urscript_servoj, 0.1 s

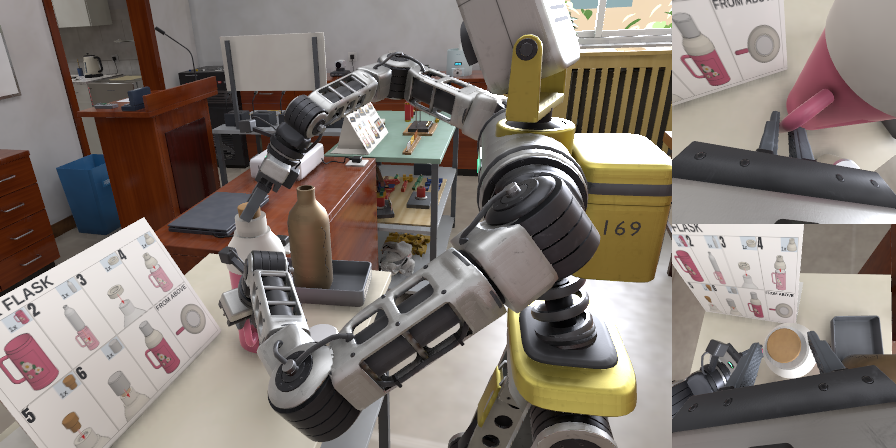R joints 110 36 -105 107 -107 63 63, 533 -93 1085, 56 15 -81, 25 -97 0, 64. L joints 54 26 -71 93 -136 57 24, 528 5 891, 46 -41 -79, -66 -75 0, 14. Torso joints 455. Base. Camera 126 748 1441, 25 -88 -40, -97 -25 -6
servoj([1.9116, 0.6273, -1.8328, 1.8605, -1.8693, 1.0977, 1.0931]) # right
rq_move(107) # right
servoj([0.9405, 0.4474, -1.2349, 1.6243, -2.3780, 1.0014, 0.4118]) # left
rq_move(224) # left
set_torso([0.455])
set_base([0.000, 0.000, 0.0000])

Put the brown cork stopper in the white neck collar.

servoj([1.9150, 0.6300, -1.8310, 1.8664, -1.8678, 1.1011, 1.0952]) # right
servoj([0.9421, 0.4472, -1.2354, 1.6248, -2.3756, 1.0041, 0.4104]) # left
rq_move(255) # left
set_base([0.000, 0.000, -0.0001])
